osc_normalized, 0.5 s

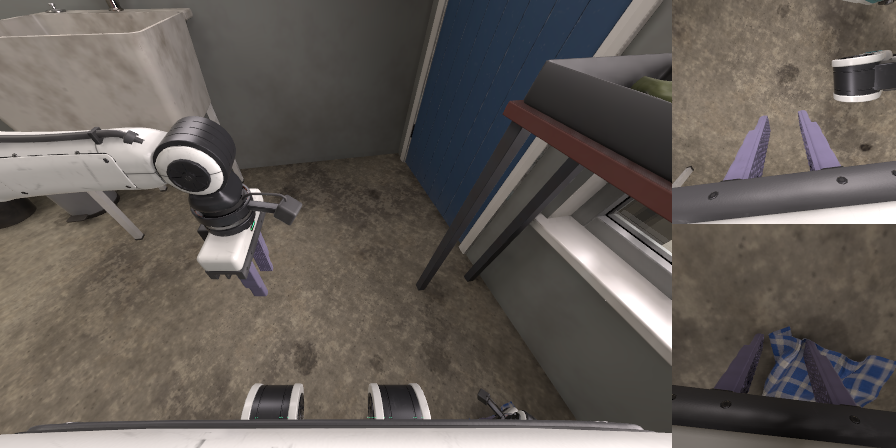R 127 -445 20, 0 0 -100, 43 -90 0, 56. L 350 138 592, 0 0 -100, -100 0 0, 40. Base. Head 0 49. Camera 148 0 977, 66 0 -75, 0 -100 0

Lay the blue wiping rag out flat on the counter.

[0.000, 0.005, -0.038, 0.000, 0.000, 0.000, 0.13, 0.000, 0.000, 0.000, 0.000, 0.000, 0.000, 0.38, 0.000, 0.000, 0.000, 0.000, 0.000]
